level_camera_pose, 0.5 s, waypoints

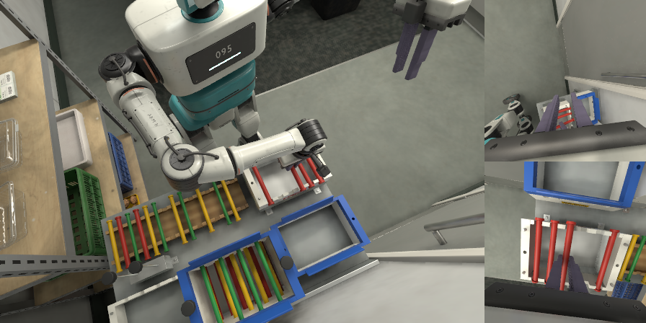R 132 780 293, -3 100 8, -92 0 -39, 15. L 381 493 432, 13 94 -32, 36 -34 -87, 30. Base. Camera 912, -4 93 37, 100 4 0
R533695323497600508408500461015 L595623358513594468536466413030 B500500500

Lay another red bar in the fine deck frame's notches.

R533697323497600508408500461000
